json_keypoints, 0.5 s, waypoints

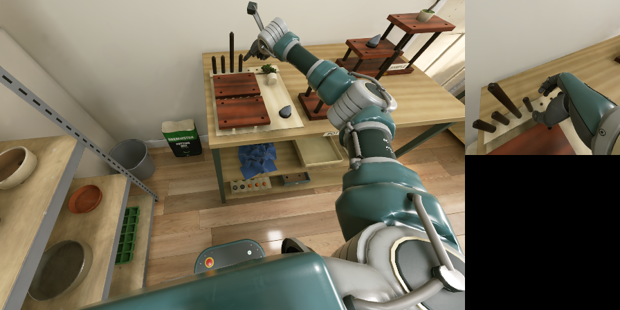R 817 -237 925, 48 44 -76, 66 -75 -1, 43, tips 15 18 124, 24 75 125, 6 76 126, -10 40 66, -22 39 60. Base. Camera 122 -18 1302, 51 -11 -85, -20 -98 0
{"arm": {"points": [759.1, -289.1, 1016.2, 796.3, -213.4, 925.3, 837.9, -260.4, 924.8], "thumb": [15.3, 17.6, 124.2], "index": [23.6, 75.3, 125.2], "middle": [6.0, 75.6, 125.6], "ring": [-9.9, 39.9, 65.7], "little": [-21.5, 39.3, 59.7]}, "base": [0.0, 0.0, 0.000]}

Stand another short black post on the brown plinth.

{"arm": {"points": [780.4, -274.4, 998.0, 817.6, -198.0, 907.7, 859.8, -244.5, 907.5], "thumb": [15.4, 17.7, 124.2], "index": [23.6, 74.6, 125.2], "middle": [5.9, 75.5, 125.1], "ring": [-9.9, 39.9, 65.8], "little": [-21.3, 39.3, 59.8]}}
